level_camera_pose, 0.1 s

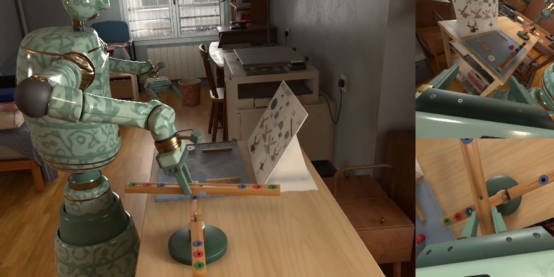R -87 552 1021, 30 95 -4, -13 0 -99, 30. L -209 540 1828, 51 47 -72, -78 -11 -62, 110. Base. Camera 1486, -2 38 93, 100 6 0
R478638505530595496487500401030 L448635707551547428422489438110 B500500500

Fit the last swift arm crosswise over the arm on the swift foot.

R475639494530595500500500400019
